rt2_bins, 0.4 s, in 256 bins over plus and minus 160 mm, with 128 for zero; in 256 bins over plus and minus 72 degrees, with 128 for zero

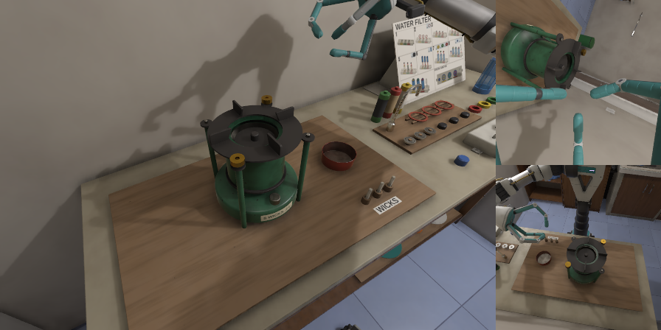R 567 -94 1147, -8 89 -44, 18 45 88, 40, tips 0 -26 168, 23 13 167, -23 13 167. Camera 182 271 1322, 65 -32 -69, -48 -88 -5

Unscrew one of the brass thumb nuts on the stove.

0 139 176 106 100 134 135 197 128 128 128 128 128 128 128 128 128
